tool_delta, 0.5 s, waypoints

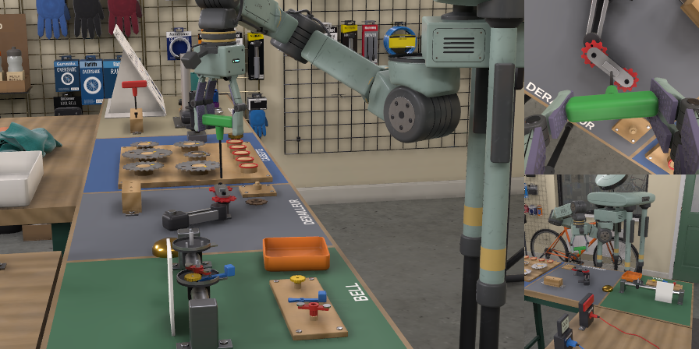R -80 283 1599, 0 100 0, -74 0 68, 74. Base. Camera 452, 0 23 97, 100 1 0

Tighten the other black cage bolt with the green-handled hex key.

R516482500500500372490 B500500500
